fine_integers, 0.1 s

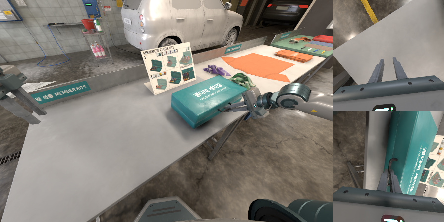R 539 -404 918, 59 28 -76, 68 34 65, 10. L 467 434 1042, 0 0 -100, 99 10 0, 34. Base. Head -7 45. Camera 134 -9 1348, 70 -9 -71, -12 -99 0
53942,-40450,91827,13904,22401,8294,967,46736,43412,104232,-21048,-23308,-30,3408,0,0,0,-1204,7809

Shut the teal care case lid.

53833,-40493,91339,14032,22505,8198,727,46771,43385,104236,-21048,-23306,-23,3408,-1,0,0,-1204,7809
